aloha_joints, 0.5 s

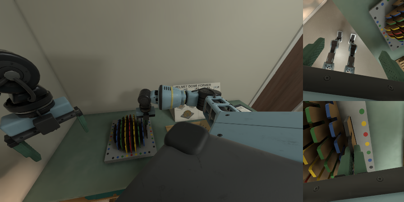R joints 76 66 -68 104 74 -86 76, 454 -395 128, 5 -4 -100, -64 -77 0, 5. L joints 115 6 -78 86 -81 104 -98, 431 -31 358, 0 0 -100, 0 -100 0, 110. Torso joints 483. Base. Head -49 34. Camera 116 -66 624, 54 -62 -56, -75 -66 0
[2.013, 0.110, -1.355, 1.503, -1.413, 1.812, -1.710, 1.00, 1.330, 1.149, -1.191, 1.815, 1.290, -1.509, 1.325, 0.05, 0.483, 0.000, 0.000, 0.000, -0.851, 0.600]

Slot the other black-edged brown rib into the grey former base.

[2.013, 0.110, -1.355, 1.503, -1.413, 1.812, -1.710, 1.00, 1.312, 1.143, -1.201, 1.817, 1.264, -1.497, 1.336, 0.00, 0.483, 0.000, 0.000, 0.000, -0.851, 0.601]
